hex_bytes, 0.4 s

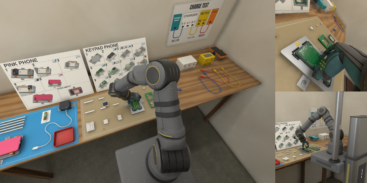R -22 673 450, 0 100 1, 93 0 36, 16, tips 14 20 91, 14 60 93, 5 36 62. Base. Camera 692, 0 78 62, 100 0 0

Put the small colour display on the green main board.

7FC8007C4800800800CD28028067F48027F37F3800800800800800800
